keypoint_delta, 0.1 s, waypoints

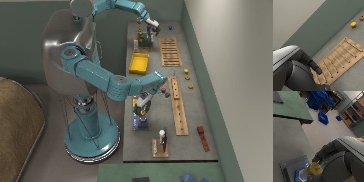R 26 1046 876, 0 100 0, -86 0 -52, 25, tips 15 26 125, 24 66 126, 7 66 126. L 113 969 1556, 0 100 1, -100 0 -1, 16, tips 15 -25 125, 15 -69 126, 6 -43 74. Base. Camera 1139, -1 71 71, 100 1 0

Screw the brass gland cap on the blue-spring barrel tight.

R500500500490500486511500515t500506498i499498499m500499499 L500500500495501500504501500t500501500i500500500m500500500 B500499500
